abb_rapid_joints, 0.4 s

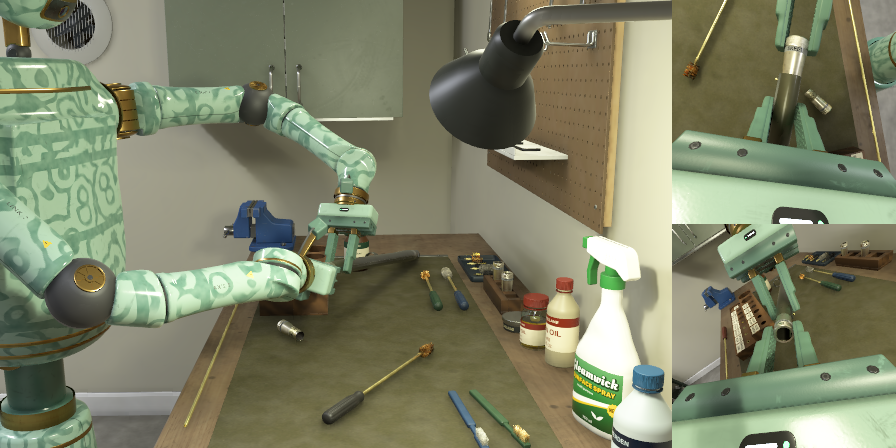R joints 48 2 -62 66 -83 40 110, 477 195 1052, 8 97 -22, 97 -13 -20, 23. L joints 99 52 -122 81 -62 67 71, 485 272 1040, -6 -54 -84, -99 12 -1, 28. Torso joints 451. Base. Camera 827 -1016 1397, -25 95 -20, 97 26 -1
T_ROB_R: MoveAbsJ [48.1,1.7,-62.2,65.6,-82.5,40.4,109.7], vmax, fine, tool0;
T_ROB_R: g_MoveTo 23.2;
T_ROB_L: MoveAbsJ [98.7,52.0,-122.1,81.0,-62.3,67.3,71.5], vmax, fine, tool0;
T_ROB_L: g_MoveTo 27.8;
Set_torso [451.3];
Set_base [0.0,0.0,0.0];

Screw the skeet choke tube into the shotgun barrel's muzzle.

T_ROB_R: MoveAbsJ [48.2,1.8,-62.5,65.4,-81.5,40.6,153.7], vmax, fine, tool0;
T_ROB_R: g_MoveTo 37.2;
T_ROB_L: MoveAbsJ [98.7,51.9,-121.9,80.7,-62.3,67.8,70.1], vmax, fine, tool0;
T_ROB_L: g_MoveTo 0.5;
Set_torso [452.4];
Set_base [-0.2,0.1,0.0];
